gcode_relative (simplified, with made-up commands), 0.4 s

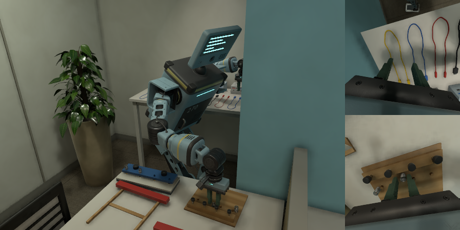R 604 -488 790, 1 1 -100, -98 -21 -1, 24. L 114 521 931, -1 1 -100, -99 13 1, 50. Base. Camera 1120 -1198 1547, -67 64 -38, 71 71 -5

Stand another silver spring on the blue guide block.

T1 G91 G1 X-0.2 Y-0.3 Z-9.2
